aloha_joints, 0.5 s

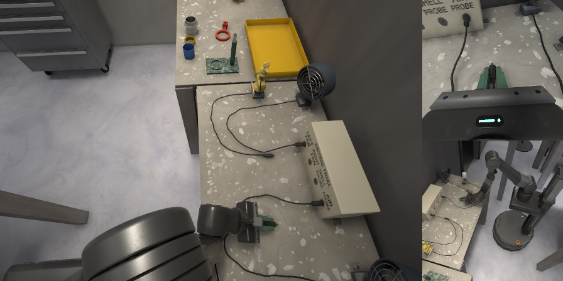R joints -21 61 103 -147 41 -11, 634 189 16, 81 -8 -58, -9 -100 0, 14. Torso joints 487. Base. Camera 448 151 714, 2 45 -89, 100 -7 -1
[-0.358, 1.071, 1.792, -2.565, 0.708, -0.185, 0.13, 0.487, 0.000, 0.000, 0.000]

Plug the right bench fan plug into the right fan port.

[-0.425, 0.993, 1.723, -2.380, 0.605, -0.351, 0.00, 0.487, 0.000, 0.000, 0.000]
